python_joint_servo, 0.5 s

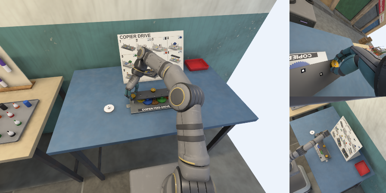R joints 13 49 38 56 7 94 -109, 503 132 74, 0 0 -100, -59 81 0, 20, tips 12 23 104, 20 56 105, 5 55 105. Torso joints 441. Base. Head -9 47. Camera 20 146 574, 68 -11 -73, -16 -99 0
arm.servo_j([0.233, 0.856, 0.670, 0.986, 0.118, 1.648, -1.905])
arm.gripper.move(0.020)
arm.move_thumb(0.012, 0.023, 0.104)
arm.move_index(0.020, 0.056, 0.105)
arm.move_middle(0.005, 0.055, 0.105)
torso.move(0.441)
base.move(0.000, 0.000, 0.000)
head.move(-0.161, 0.814)

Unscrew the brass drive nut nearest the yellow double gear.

arm.servo_j([0.396, 0.592, 0.647, 1.397, 0.320, 1.206, -1.593])
arm.gripper.move(0.026)
arm.move_thumb(0.013, 0.019, 0.105)
arm.move_index(0.020, 0.060, 0.105)
arm.move_middle(0.005, 0.059, 0.106)
